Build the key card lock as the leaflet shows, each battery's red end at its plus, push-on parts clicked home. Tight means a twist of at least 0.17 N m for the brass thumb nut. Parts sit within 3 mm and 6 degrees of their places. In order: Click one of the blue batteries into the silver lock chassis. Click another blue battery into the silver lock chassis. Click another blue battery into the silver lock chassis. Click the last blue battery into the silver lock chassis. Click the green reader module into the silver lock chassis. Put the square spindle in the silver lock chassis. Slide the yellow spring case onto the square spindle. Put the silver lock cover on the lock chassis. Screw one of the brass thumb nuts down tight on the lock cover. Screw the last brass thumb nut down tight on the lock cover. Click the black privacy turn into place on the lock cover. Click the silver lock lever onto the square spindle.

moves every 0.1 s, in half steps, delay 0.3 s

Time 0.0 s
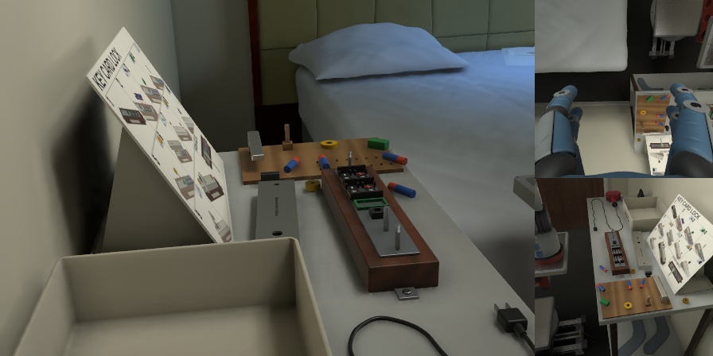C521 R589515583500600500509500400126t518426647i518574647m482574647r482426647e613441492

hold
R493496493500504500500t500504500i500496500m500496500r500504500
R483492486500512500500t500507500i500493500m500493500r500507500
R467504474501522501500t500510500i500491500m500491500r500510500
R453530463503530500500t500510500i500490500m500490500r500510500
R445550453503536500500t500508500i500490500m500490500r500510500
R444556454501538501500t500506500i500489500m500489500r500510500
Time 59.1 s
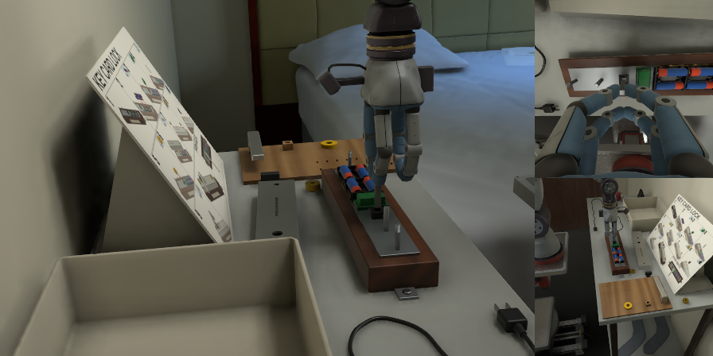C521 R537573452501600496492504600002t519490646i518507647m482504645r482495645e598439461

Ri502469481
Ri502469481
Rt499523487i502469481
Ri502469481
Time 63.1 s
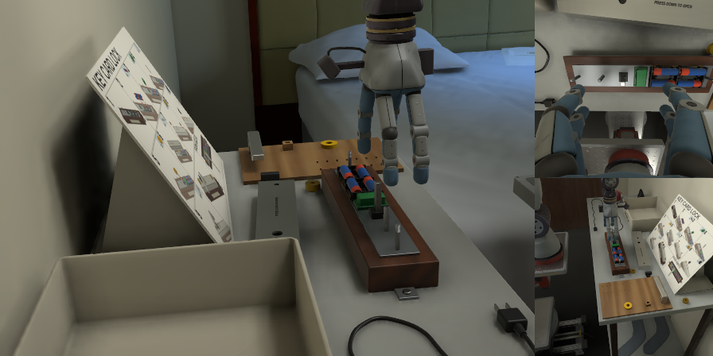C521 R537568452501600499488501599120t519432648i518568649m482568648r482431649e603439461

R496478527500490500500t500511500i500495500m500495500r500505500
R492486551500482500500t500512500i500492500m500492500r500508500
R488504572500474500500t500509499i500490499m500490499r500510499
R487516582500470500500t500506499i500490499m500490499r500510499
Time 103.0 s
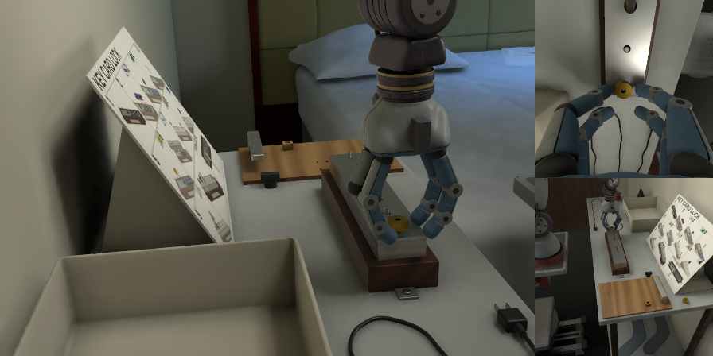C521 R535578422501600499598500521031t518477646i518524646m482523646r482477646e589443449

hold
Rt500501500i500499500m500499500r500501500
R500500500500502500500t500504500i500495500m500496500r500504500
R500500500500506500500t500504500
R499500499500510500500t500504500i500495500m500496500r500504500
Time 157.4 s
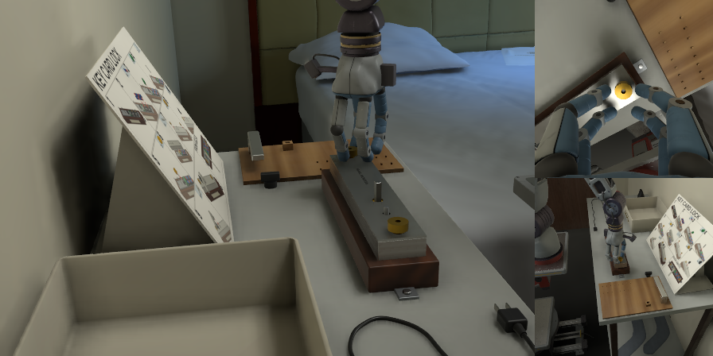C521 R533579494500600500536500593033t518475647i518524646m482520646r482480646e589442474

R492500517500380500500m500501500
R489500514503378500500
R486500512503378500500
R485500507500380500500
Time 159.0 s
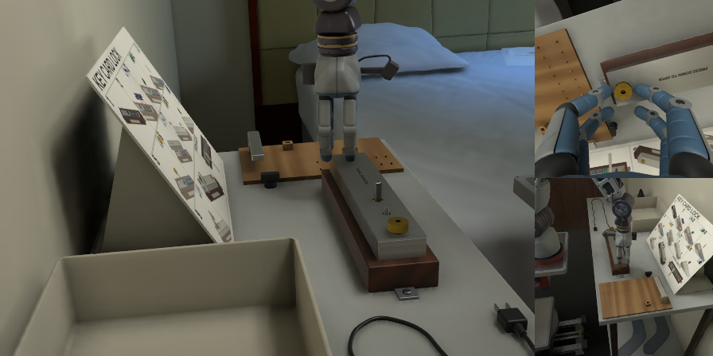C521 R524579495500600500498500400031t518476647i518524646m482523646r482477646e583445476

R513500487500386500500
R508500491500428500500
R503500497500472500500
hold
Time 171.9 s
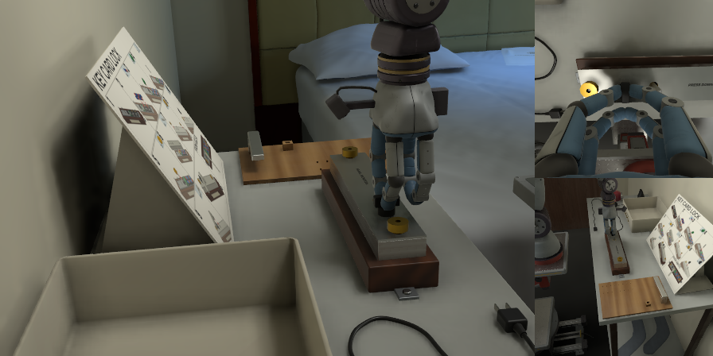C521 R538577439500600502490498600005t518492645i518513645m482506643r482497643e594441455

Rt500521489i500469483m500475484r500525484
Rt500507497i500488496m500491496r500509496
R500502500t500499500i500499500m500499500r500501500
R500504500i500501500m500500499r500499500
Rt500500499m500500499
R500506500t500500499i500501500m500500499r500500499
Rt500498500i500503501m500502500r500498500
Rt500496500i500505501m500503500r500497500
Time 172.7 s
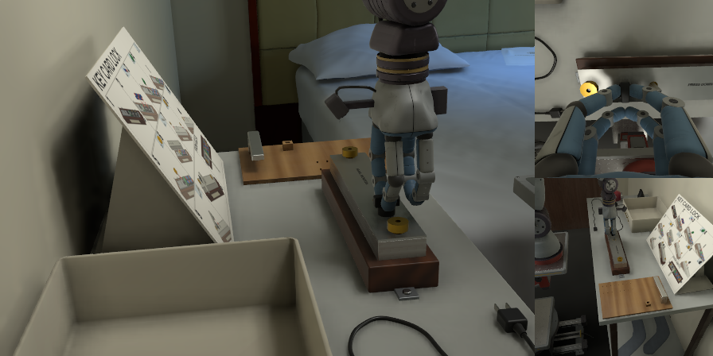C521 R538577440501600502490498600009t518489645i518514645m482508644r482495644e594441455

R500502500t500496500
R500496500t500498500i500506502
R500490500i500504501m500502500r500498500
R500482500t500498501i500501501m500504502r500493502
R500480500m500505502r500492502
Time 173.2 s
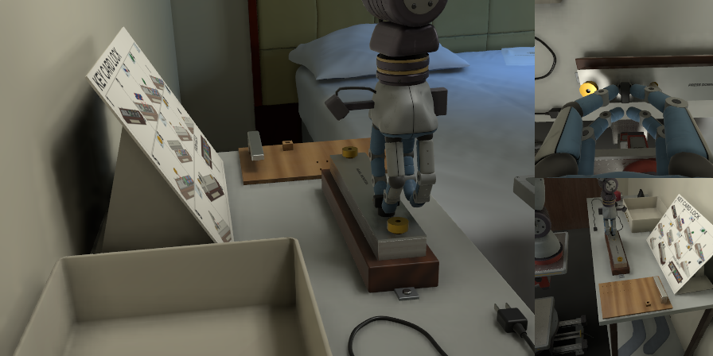C521 R538577440501600502490498600016t518485645i518518645m482511644r482492644e594441455

R500486500t500497501i500499501m500505502r500493502
Ri500498500r500495501
hold
Ri500499500
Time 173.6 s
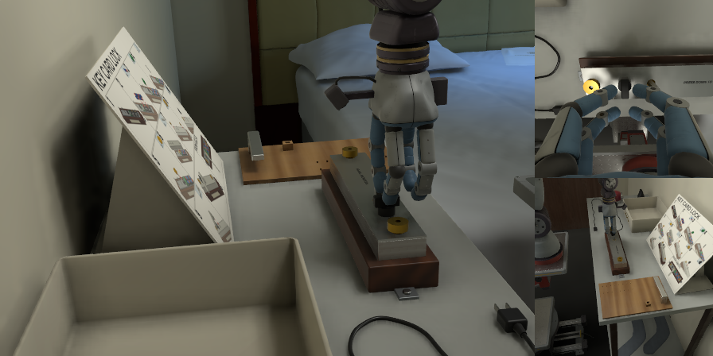C521 R537574440501600502490498600020t518484646i518520646m482515646r482486645e596440456

R499496501t500497500i500502500m500503500r500497500
R496476507500498500500t500494500i500506500m500507500r500494500
R490456519500492500500t500491500i500509500m500509500r500491500
R475456551501478501500t500490500i500511500m500511500r500489500
R458474584501464499500t500492500
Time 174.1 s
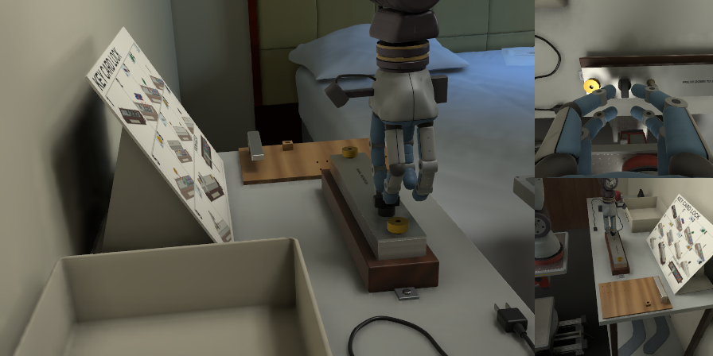C521 R537573440501600502490498600021t518481646i518519646m482518646r482482646e597440456

R449494604501454499500
R447510610501450499500
R445518611503450500500
R445520611503452500500
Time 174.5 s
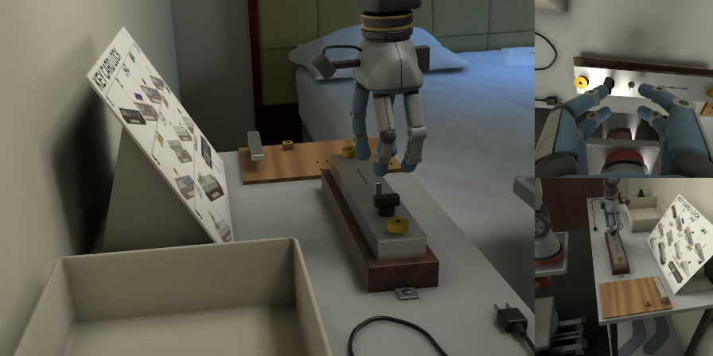C521 R533566450500600502476498597043t518470646i518529646m482529646r482471646e601439460

R445520611503450500500
R445520611503450500500
R445520611504450499500
R445518611504450499500
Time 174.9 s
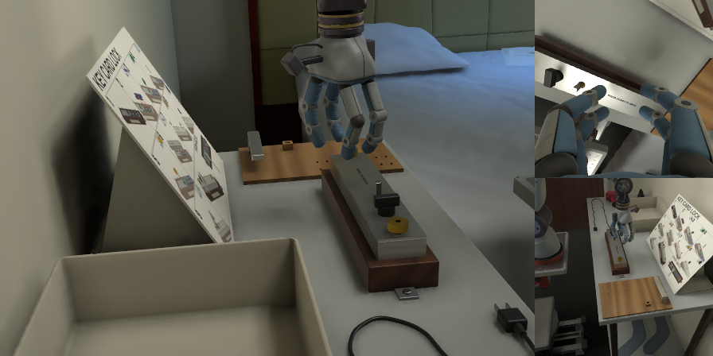C521 R522568473501600503444498583047t518468646i518531646m482531646r482469646e591441466

R445520611501450499500
R445520611501450499500
R445520611503450500500
R447518610503452500500
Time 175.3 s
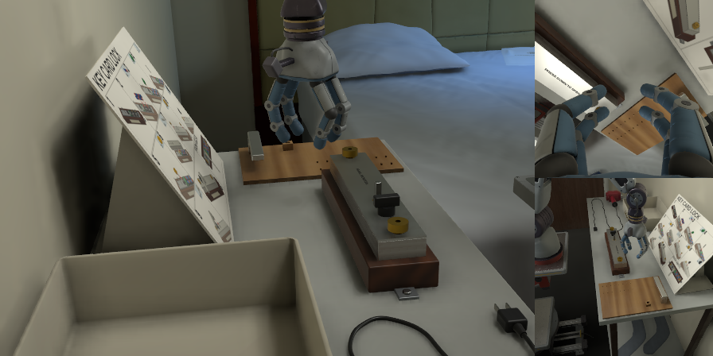C521 R511572497501600504418498557047t518468646i518531646m482531646r482469646e578446475

R447518610504452499500
R447518607504452499500
R455516596501458499500
R463514578501466499500
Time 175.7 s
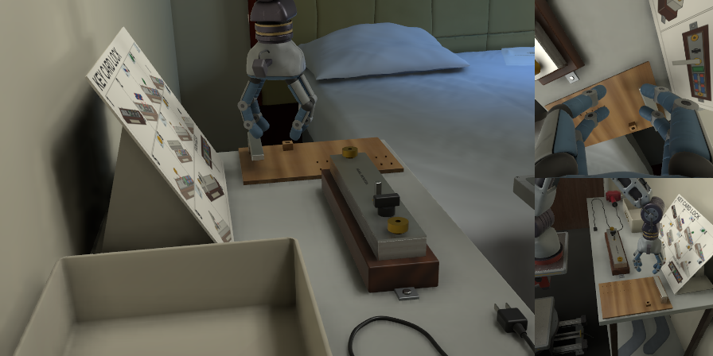C521 R500576520500600505403499525047t518468646i518531646m482531646r482469646e567454487

R477508544503480500500
R492502514
hold
R501500499500500500500
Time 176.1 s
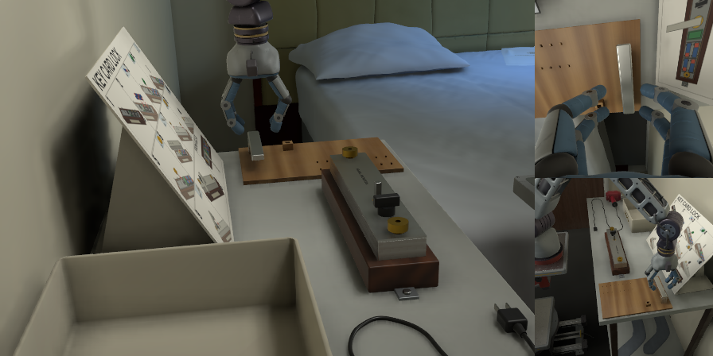C521 R490579540500600506400500495047t518468646i518531646m482531646r482469646e558464498

hold
hold
R499514499503500500500t500501500i500499500m500499500r500501500
R499528499t500505500i500495500m500495500r500505500
R499532499503500500500t500508500i500492500m500492500r500508500
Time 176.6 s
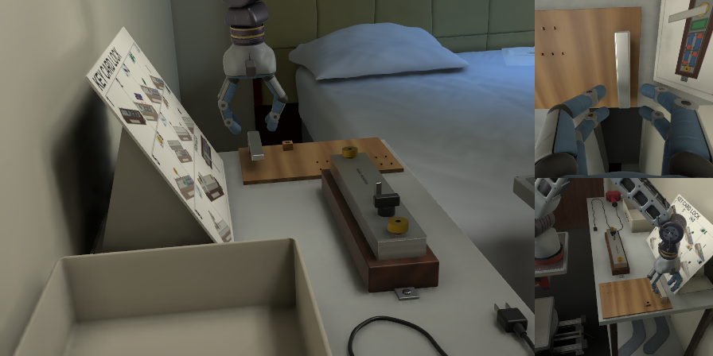C521 R489580542500600507400500491047t518468646i518531646m482531646r482469646e558465499

R500524500t500510500i500489500m500490500r500510500
R501516499t500511500i500489500m500489500r500511500
R500510500t500505500i500495500m500496500r500504500
R500504500t500508497i500488496m500488496r500512496
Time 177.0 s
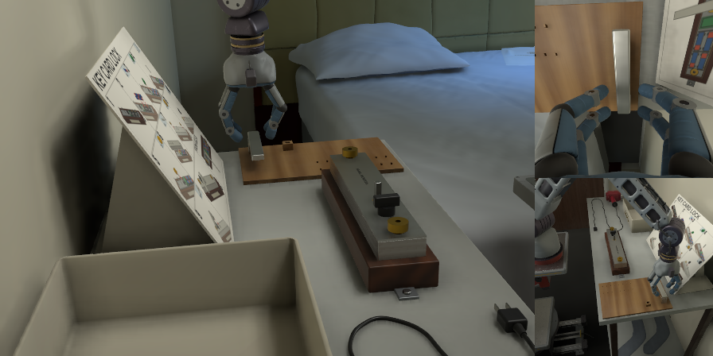C521 R489584542500600508400500491038t518473646i518527646m482527646r482473646e556466499

R500504500t500519491i500473487m500473487r500527487
Rt500529485i500460476m500460476r500540476
Rt500529484i500459474m500459474r500541474
Rm500460475r500540475
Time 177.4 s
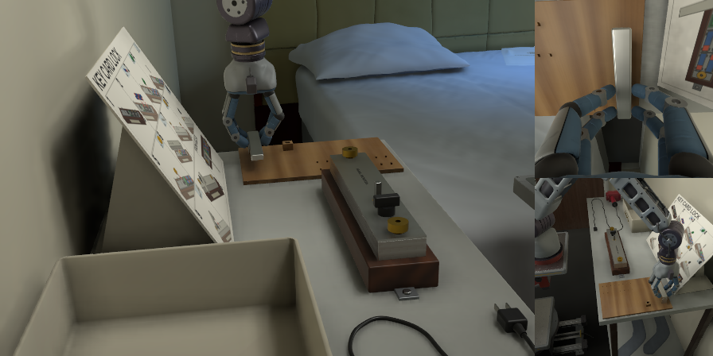C521 R489586542500600508400500491019t518482646i518518646m482518646r482482646e555467500

Ri500460475
hold
R500498500
hold
R500496500
R500494500
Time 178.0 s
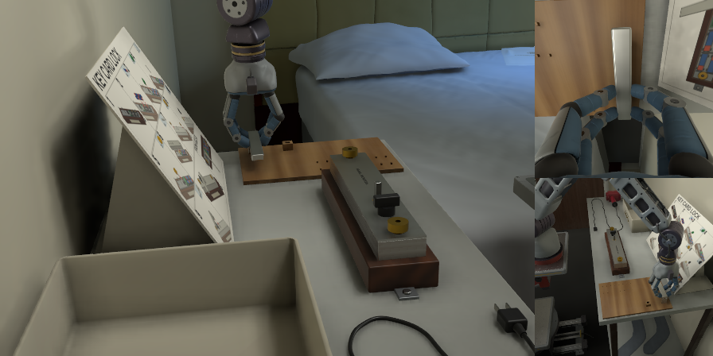C521 R489587542500600508400500491015t518484645i518515645m482516645r482485645e555467500

R500478500
R501462499
R504450493500496500500
R508446483499490499500
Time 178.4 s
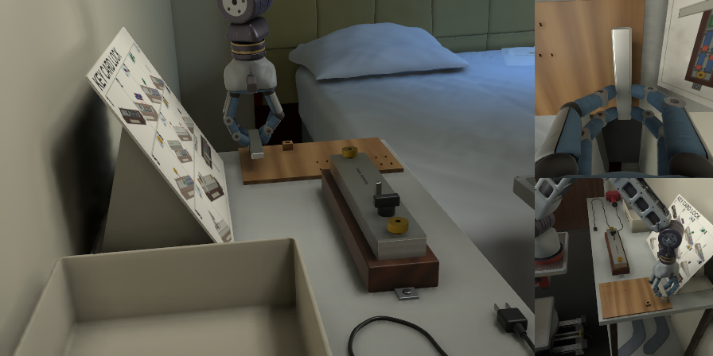C521 R489586542500600508400500491015t518484645i518515645m482516645r482485645e556467500

R525450454499478496500
R541458426499464496500
R551468404497454497500
R555478400497450497500
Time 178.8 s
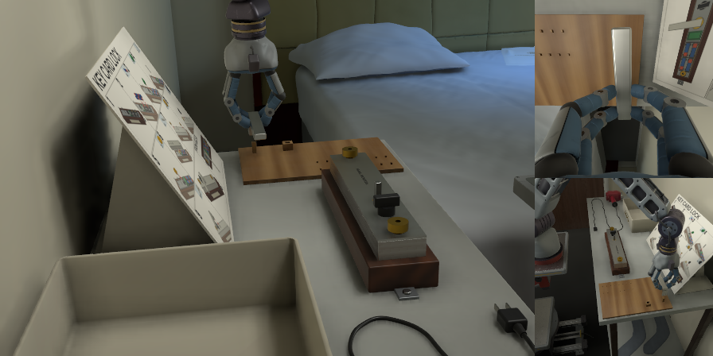C521 R491575540500600508401501486015t518484645i518516645m482516645r482485645e560463497

R555482397496448496500
R558482397497446494500
R558484397496448496500
R556484396496448496500
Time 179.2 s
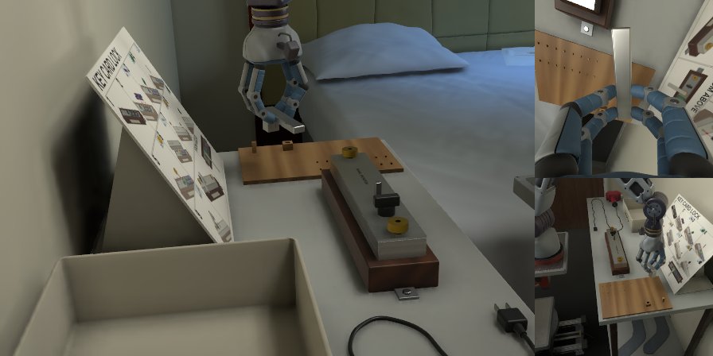C521 R501570520499600507411503455015t518484645i518515645m482516645r482485645e570452486

R555484397496448496500
R556482396497448497500
R556482399496448499500
R556482396494448497500
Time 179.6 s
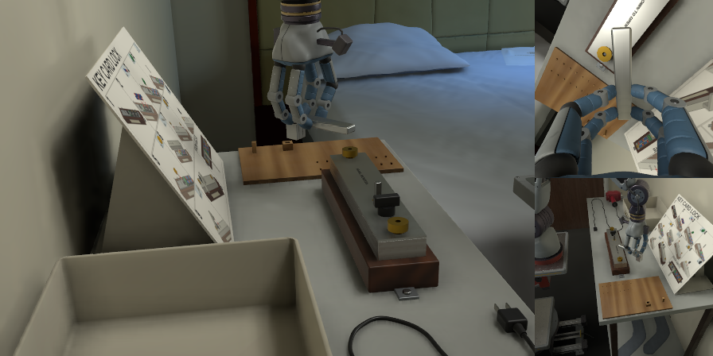C521 R513566498500600505435504424015t518484645i518515645m482516645r482485645e582445475

R555484397496450496500
R555484397497450497500
R555490400496450499500
R551500407494452497500
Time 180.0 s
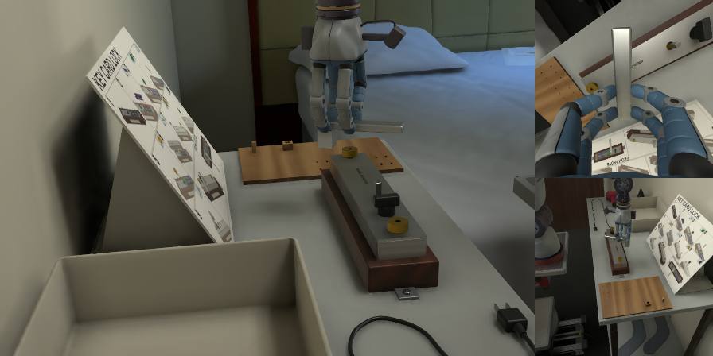C521 R524563476500600503468503405015t518484645i518515645m482516645r482485645e595440467

R537516430496464499500
R523526456496478499500
R510520479
R504508493499498499500
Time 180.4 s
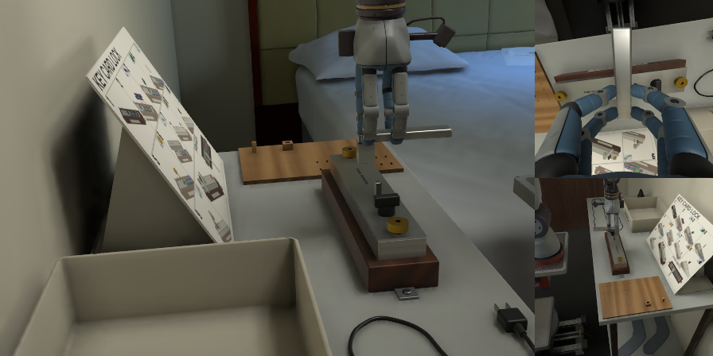C521 R535562456501600501502501400015t518484645i518515645m482516645r482485645e606438462

R500500500500500500500
hold
hold
R500504500500500503500
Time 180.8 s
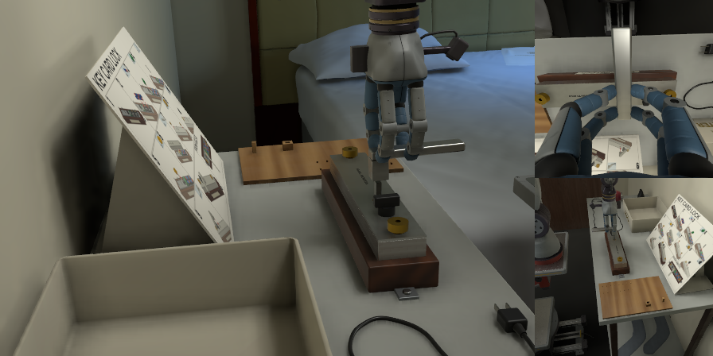C521 R537565451501600500509500400015t518484645i518515645m482516645r482485645e605438461

R501506499501500504500
R501508499
R500510500
R501512501
R500514500
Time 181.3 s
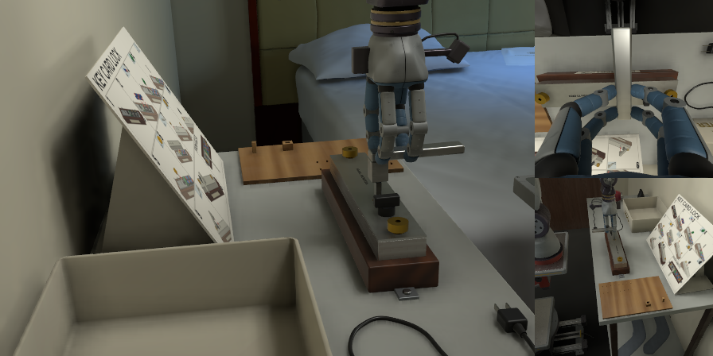C521 R537566451499600500509500400015t518484645i518515645m482516645r482485645e606438461

R500516500
R500518500
R500516500
R500514500
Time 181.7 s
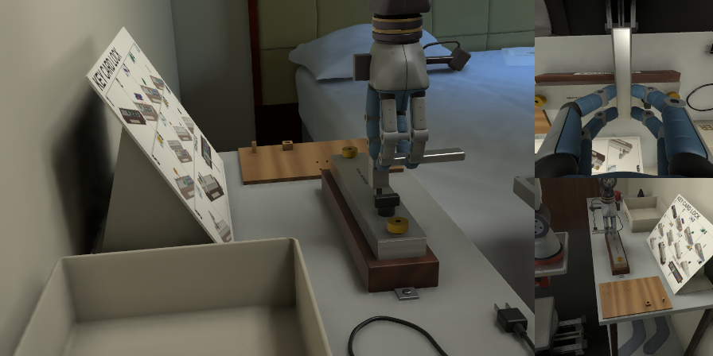C521 R537568451499600501509501400015t518484645i518515645m482516645r482485645e604438461

R500510500
R500508500
hold
hold
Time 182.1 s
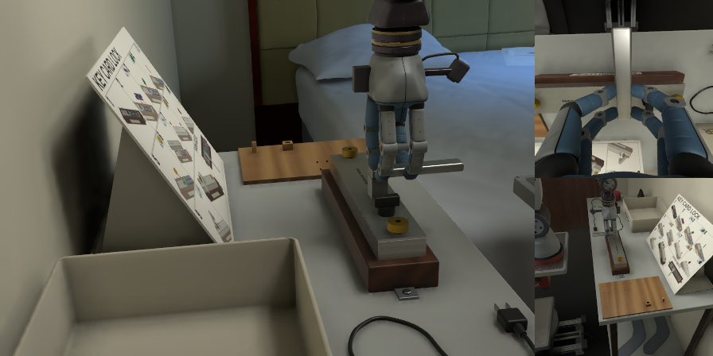C521 R537572451499600501509501400015t518484645i518515645m482516645r482485645e601439460

hold
R500508500t500536476i500452462m500452462r500548463
R500514500t500537474i500450459m500450459r500550460
R500520500t500537474i500450458r500550460
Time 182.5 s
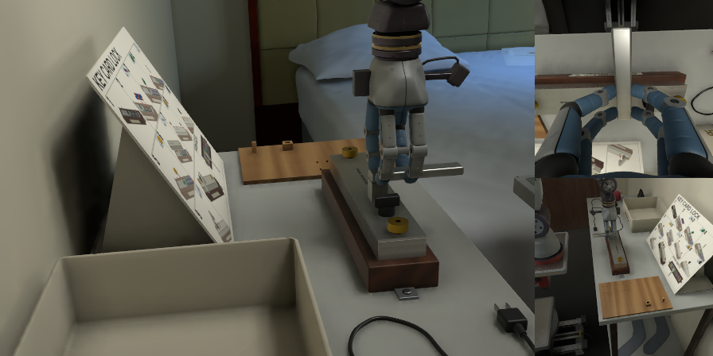C521 R537573451499600501509501400015t518484645i518515645m482516645r482485645e600439460

R500526500500500500500
R500528500
R499530501
R500532500
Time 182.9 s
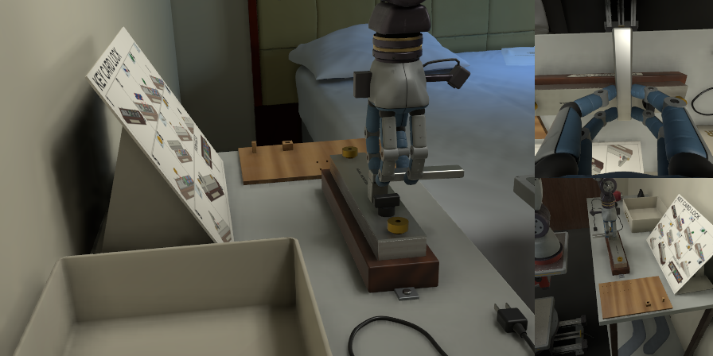C521 R537574451498600500509501400014t518485644i518516645m482516644r482485644e599439460

R500534500
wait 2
R500532500
R500522500
R500512500
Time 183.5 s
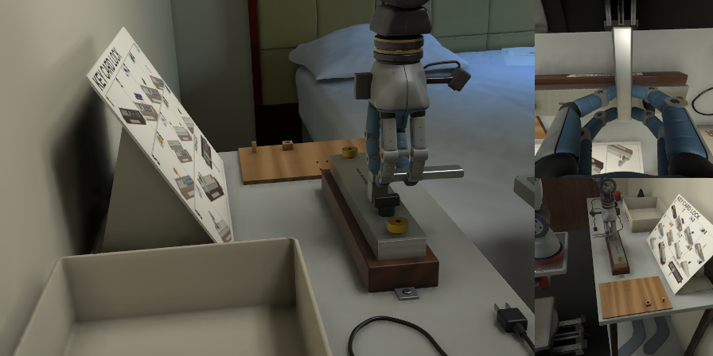C521 R537574451497600500509501400014t518485644i518515644m482515643r482485643e599439460

R500504500
R500498500
R501498501
hold
hold
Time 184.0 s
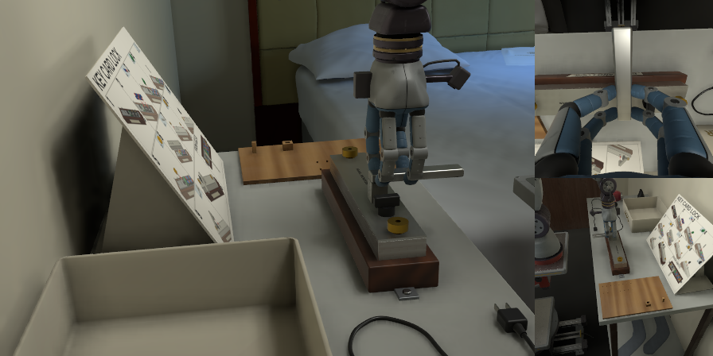C521 R537573451498600500509501400014t518485644i518515644m482515644r482485644e600439460

R501502501t500521490i500470484m500470484r500530484
Rt501500500i500499500m500499500r500501500
Rt500499500i500499500m500499500r500500501
R501506501i500499500m500499500
Rt500500499i500499500m500499500r500500499
R500506500t500499499i500500499m500500499r500500499
R500502500t500495500i500504499m500504499r500496499
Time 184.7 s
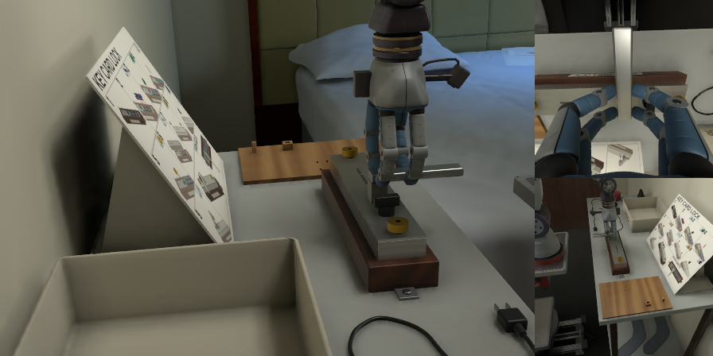C521 R537573451498600500509501400019t518483644i518518645m482518645r482483645e600439460

R500498500t500488502i500511501m500511501r500488501
R500482500i500512502m500512502r500487502
R500464500i500508502m500508502r500492502
R508452500t500498501r500497501
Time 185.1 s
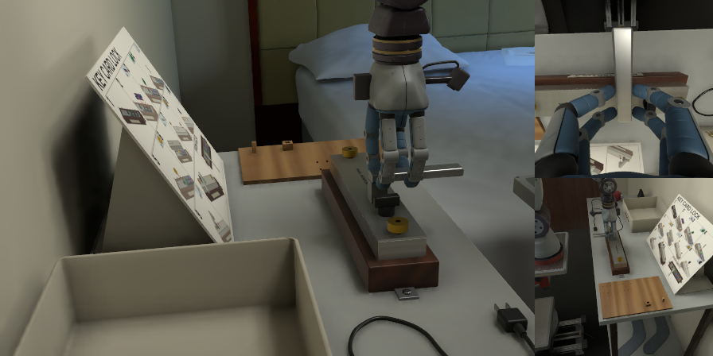C521 R537574452498600500509501400025t518480644i518520644m482520644r482481644e599439460

R518446501
R535436504
R550430506
R550438506
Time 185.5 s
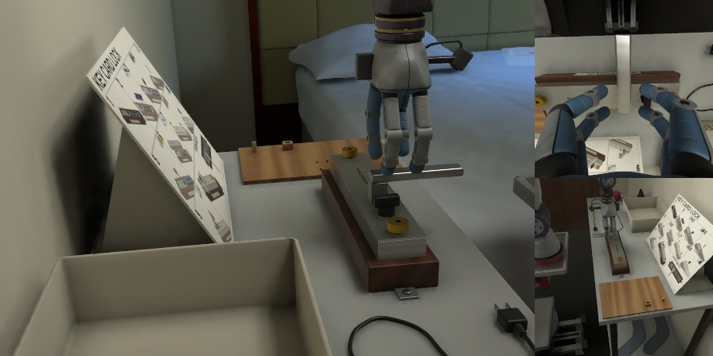C521 R539566452498600501509501400043t518471646i518530647m482530646r482470647e605438461

R540454505
R523476502
R508492500
hold
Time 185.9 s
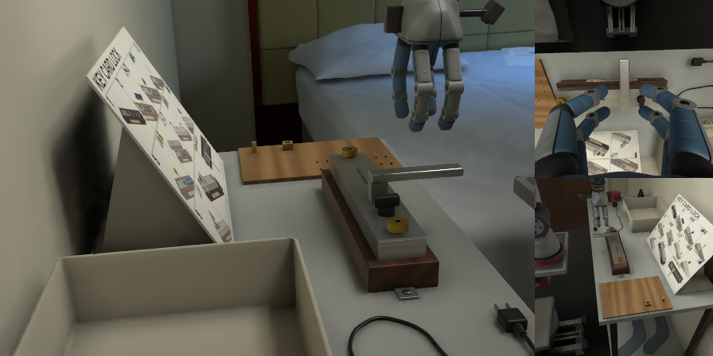C521 R548553453498600501509501400043t518471646i518530647m482530647r482470647e624437464

hold
hold
hold
hold
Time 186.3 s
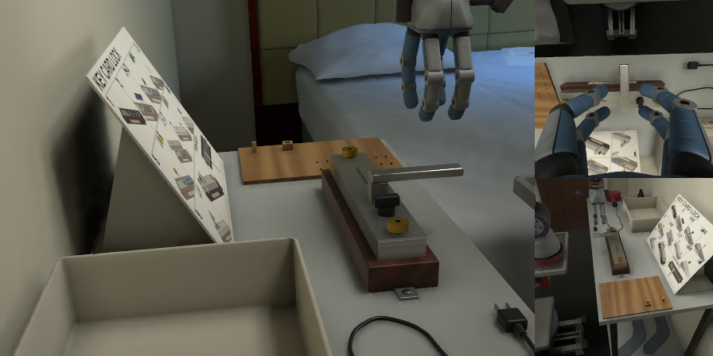C521 R550551453498600501509501400043t518471646i518530647m482530647r482470647e630437465

hold
hold
hold
hold
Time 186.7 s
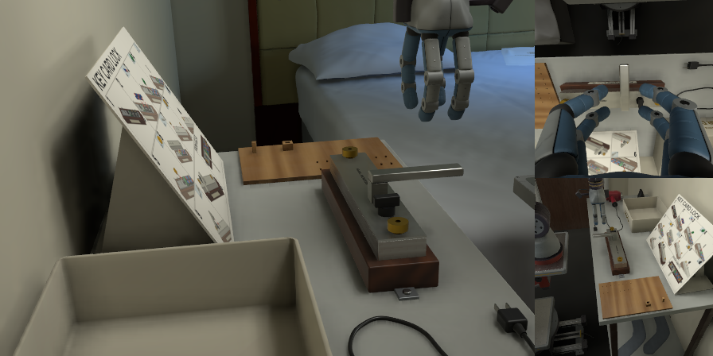C521 R550551453498600501509501400043t518471646i518530647m482530647r482470647e629437465

hold
hold
hold
hold
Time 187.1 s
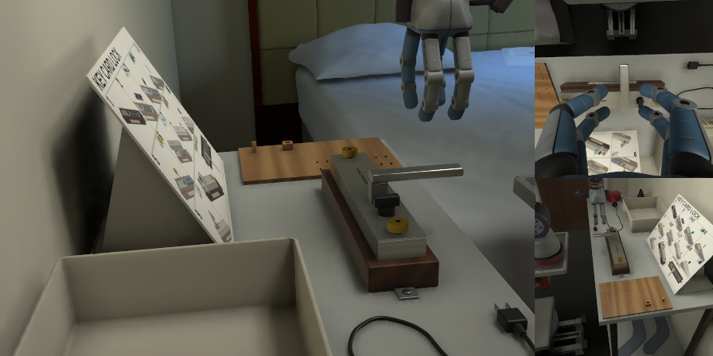C521 R550551453498600501509501400043t518471646i518530647m482530647r482470647e629437465

done
